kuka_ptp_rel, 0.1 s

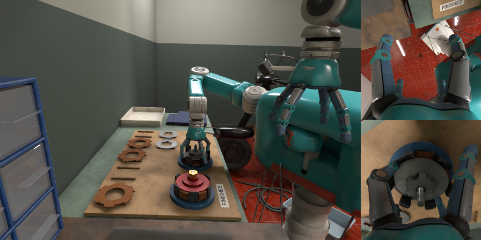R joints 71 97 -72 141 91 -74 69, 306 -341 813, 0 1 -100, 99 -13 0, 101, tips 0 -59 123, 91 0 113, 0 56 123, -87 0 116. L joints 122 52 -67 103 -54 103 -6, 352 104 1092, 0 0 -100, 0 -100 0, 126, tips 0 73 123, 73 0 123, 0 -73 123, -73 0 123. Torso joints 312. Base. Camera 766 330 1223, -47 -83 -31, -87 49 2

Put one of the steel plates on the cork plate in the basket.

R: GRIP(86.5)
